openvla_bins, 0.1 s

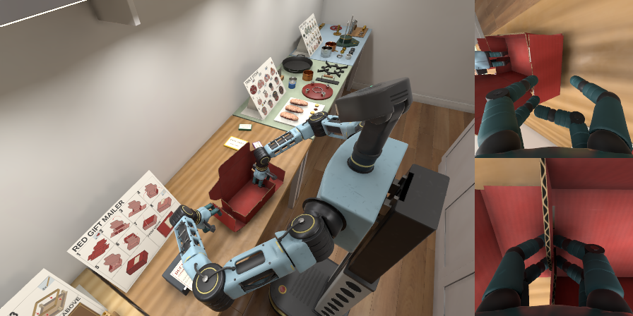R 132 140 1289, 6 68 73, -64 59 -49, 0, tips 20 -9 131, 19 4 126, -19 7 126, -19 -7 126. L -107 265 1040, 42 24 88, -50 87 1, 46, tips 18 31 131, 19 -31 131, -19 -31 131, -19 -20 108. Base. Camera 1059, -7 -68 -73

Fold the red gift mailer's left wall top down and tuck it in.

128 128 128 128 128 128 0 128 128 128 128 128 128 128 128 128 128 128 128 130 134 136 138 135 122 105 128 128 128 128 128 128 128 128 128 128 128 128 128 128 128
